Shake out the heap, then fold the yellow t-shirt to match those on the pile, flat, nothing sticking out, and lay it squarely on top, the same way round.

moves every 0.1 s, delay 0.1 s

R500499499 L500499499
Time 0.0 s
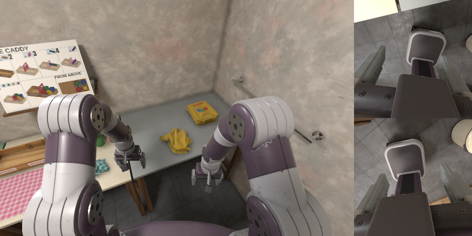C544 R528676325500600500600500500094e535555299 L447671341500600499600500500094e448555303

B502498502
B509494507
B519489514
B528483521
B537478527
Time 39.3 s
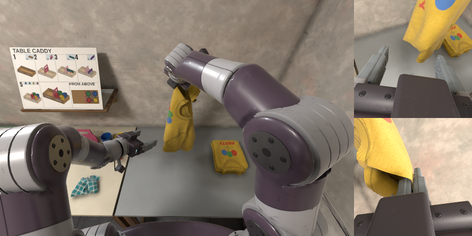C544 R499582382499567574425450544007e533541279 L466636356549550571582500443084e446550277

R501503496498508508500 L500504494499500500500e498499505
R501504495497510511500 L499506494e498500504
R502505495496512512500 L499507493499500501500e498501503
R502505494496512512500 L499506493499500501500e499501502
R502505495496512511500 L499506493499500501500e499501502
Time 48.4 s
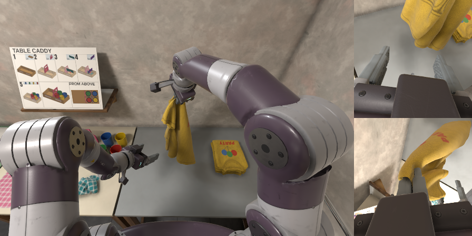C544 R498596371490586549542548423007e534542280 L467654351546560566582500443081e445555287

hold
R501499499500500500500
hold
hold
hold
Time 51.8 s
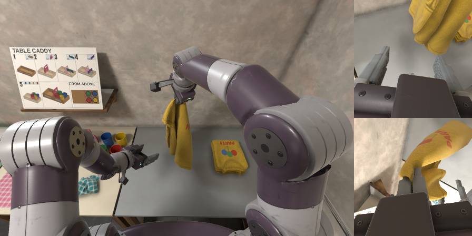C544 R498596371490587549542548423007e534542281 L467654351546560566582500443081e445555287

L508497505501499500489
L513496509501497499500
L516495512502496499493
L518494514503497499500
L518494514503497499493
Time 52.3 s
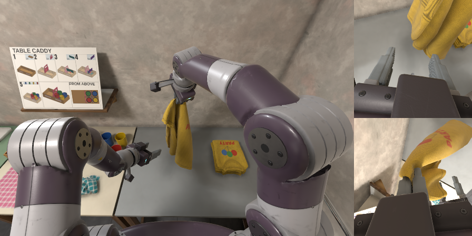C544 R498596371490587549542548423007e534542281 L472653355544558568584500446063e448556287

L517494513502496498500
L517494513502496498496
L514495511502497499500
L510497507
L506498503501499500500
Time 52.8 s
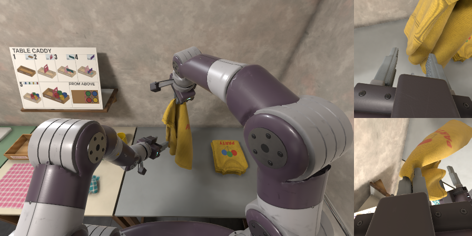C544 R498596371490587549542548423007e534542281 L481650363541554573588500452052e454558289

hold
hold
hold
hold
hold
L501500502501500499497
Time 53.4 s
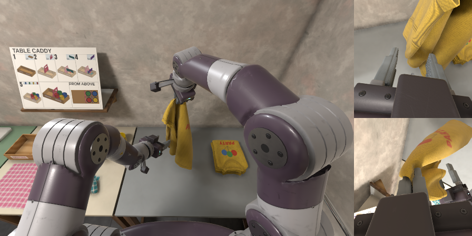C544 R498596371490587549542548423007e534542281 L482650364540554574588500452052e454558289

L502502505
L503505509501500500497
L504506511500501500495
L505506513
L505507513501500500500
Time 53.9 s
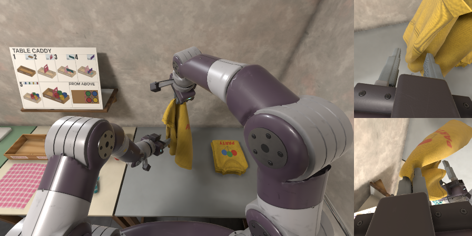C544 R498596371490587549542548423007e534542281 L484653369541553574587500451044e455561294

Re500500501 L505507512e503512509
L505507511e503511508
L504505508e502509506
Re500502500 L504505506e502508504
hold
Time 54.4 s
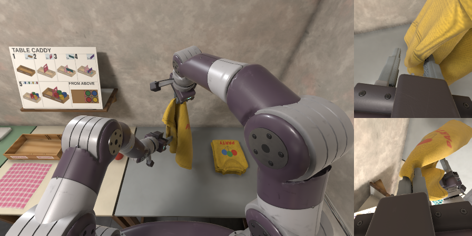C544 R498595371490587549542548423007e534541280 L486656375541553575588500452044e457566298

hold
R500499498
hold
L500499499
hold
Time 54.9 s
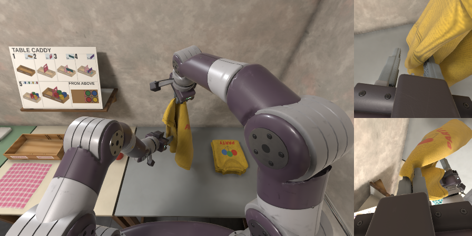C544 R498595370490587549542548423007e534541280 L486657375541553575588500452044e457566298

hold
hold
hold
hold
hold
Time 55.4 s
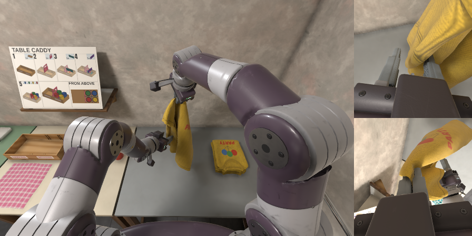C544 R498595370490587549542548423007e534541280 L486657375541553575588500452044e457566298

hold
hold
hold
hold
hold
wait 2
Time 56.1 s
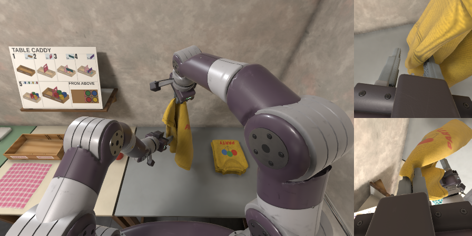C544 R498595370490587549542548423007e534541280 L486657375541553575588500452044e457566298

hold
L501499501500500500489
L501498503500500500478
L501498503
hold
L500499500
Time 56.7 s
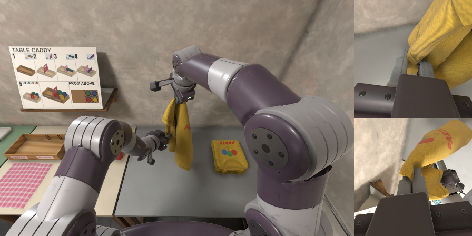C544 R498595370490587549542548423007e534541280 L487656377541553574588500452022e457566298

L500499499500500500490
hold
L500499499500500500497
hold
L500499499500500500504
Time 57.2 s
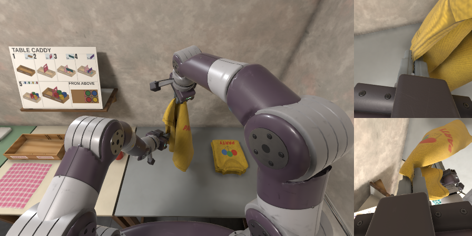C544 R498595370490587549542548423007e534541280 L486656377541553574588500452007e457566299

hold
hold
hold
L501499499500500500495
L501499499500500500495
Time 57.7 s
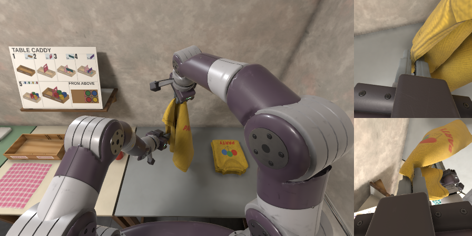C544 R498595370490587549542548423007e534541280 L486656377541553574588500452011e457566299

L500499499500500500495
hold
hold
hold
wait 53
R501499499501497498500 L498497498500500501500
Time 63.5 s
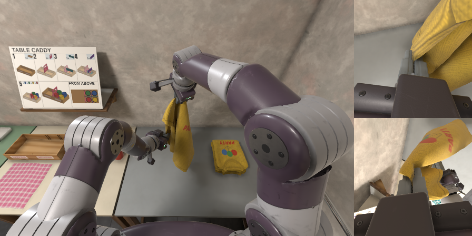C544 R498595370490587549542548423007e534541280 L486656377541553574588500452006e457566299

R502499499501494496500 L495493497500501502500
R504499498501490494500 L491489496500503503500
R505499498501487492500 L489487496500503504500
R505500498502485491500 L488485496500503505500
R505500498502485491500 L488485495500503505500
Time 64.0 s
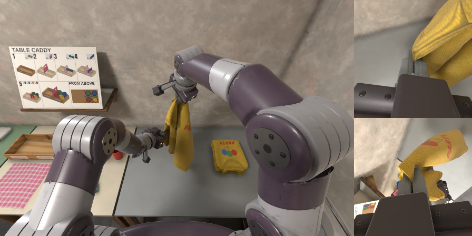C544 R500596370491587549561544434007e535541280 L482651375541555572585505448006e454561295

R506500498501485491500 L488486496500504505500
R506500498501485491500 L489486496500504505490
R506501498502485492500 L490487496499503505500
R506501498502486492500 L490487496500503505500
R506500498501486491500 L490486496500503505500
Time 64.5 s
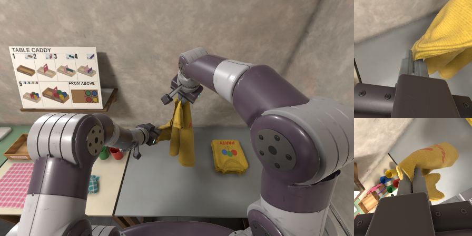C544 R503596370491586549583534455007e536541279 L476644373540559570581512442006e451555290

R506501498501485491500 L491486497500503505500
R506501498502485491500 L491487497499503505500
R506501498502485491500 L492487497499504505500
R506501498502485491500 L492487497500504505500
R506501497501486491500 L492488497500504506500
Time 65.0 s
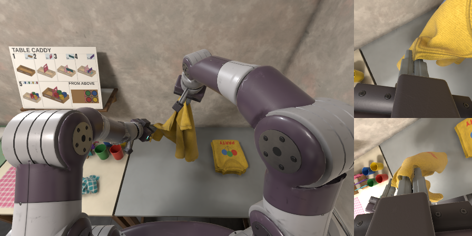C544 R506597370492586550596520481007e537540278 L471637372539563567576519437006e450550286

R507502497501486491500 L492488497500504507500
R507503498501485491500 L492488497500505509500
R507503498501485491500 L492488497499505510500
R508503498501486491500 L493488498499505509500
R508504497501486490500 L493488498499505509500
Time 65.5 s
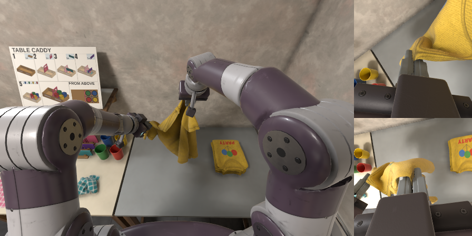C544 R509599369493587549600505506007e538540277 L467632371535569563567528431006e449546284

R508504497501485490500 L493488497500506510500
R508504497500485491500 L493489497500506510500
R508505497500486491500 L494488497500505509500
R507505497501486491500 L494489498499505509500
R507505498501485491500 L494489498499505510500
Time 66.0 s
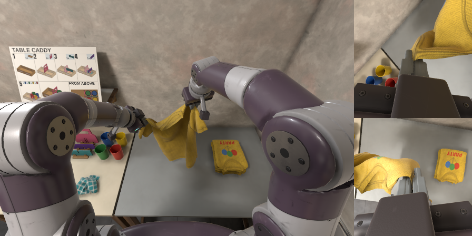C544 R513602369495587548593487534007e539540277 L463626370528576559553538424006e449542280

R507505498501485490500 L494489498499506510500
R507505497501486490500 L495490497500506509500
R506504497501486491500 L495490497500505509500
R506503497500485491500 L496491497499505509500
R506503497500485491500 L497491497499505509500
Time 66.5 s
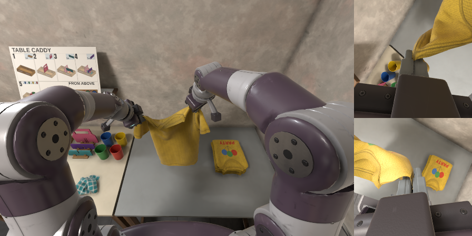C544 R517605368497587548577471557007e539540276 L460621370521581555538545419006e450540278

R506504498500485491500 L497491497499505508500
R505504498500485491500 L497491497499505507500
R505504497500485491500 L496492497499505508500
R505503497500485491500 L496492497499505508500
R505503497500485491500 L496491497499505508500
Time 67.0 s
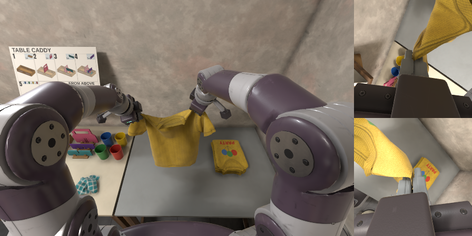C544 R519608368498588547552461576007e540540276 L458617369514584552523548415006e450539276

R505503497500486491500 L497492497499505507500
R505503498500486491500 L497493497499505507500
R504503498500485491500 L497493497499505508500
R504504497500485491500 L498493497498504508500
R504503497500485491500 L498492498498504508500
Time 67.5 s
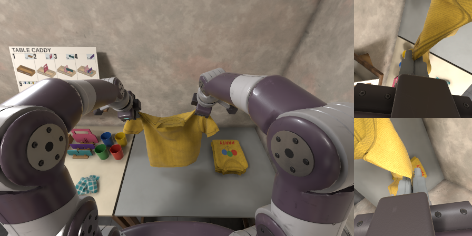C544 R522610367500588547523454586007e540540276 L456614368506587549509548413006e451539275

R504502498500485491500 L498493497499505507500
R503502498500488493500 L498495497499504506500
R502501498500492495500 L499496498500503505500
R501500498500496497500
L500498498
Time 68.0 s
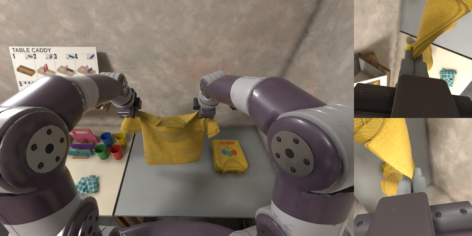C544 R523611367501588547501453588007e540540276 L455612367500588547499547412006e451539274

hold
hold
hold
hold
hold
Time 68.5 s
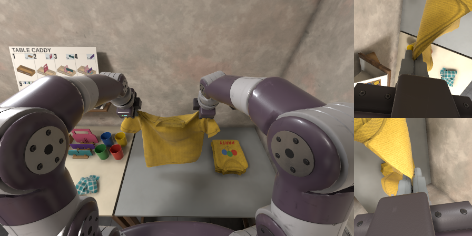C544 R523611367501588547501453588007e540540276 L455611367500588547499547412006e451539274

hold
hold
hold
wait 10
R500482504 L500482505
R500473507 L500474508
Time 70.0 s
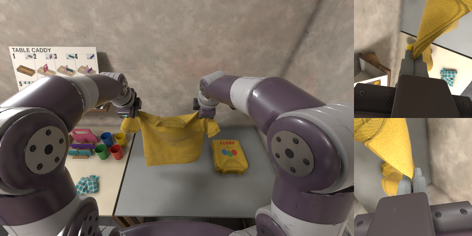C544 R523611367501588547501453588007e540540276 L455611367500588547499547412006e451539274

R500508496 L500509495
R500543485 L501543484
R501509496 L501508495500500500500
R501460511 L500460511
R500487501 L500488501
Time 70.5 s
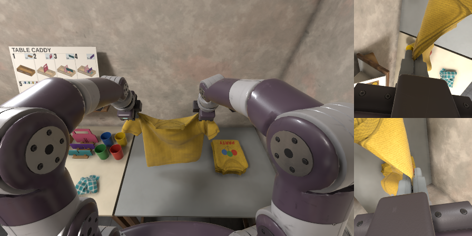C544 R523607368501588547501453588007e540540277 L455607369501588547499547412006e451539275

R500538483 L500537484
R500510494 L500509495
R500460512 L500460512
R500485504 L500486504
R500535487 L500536487
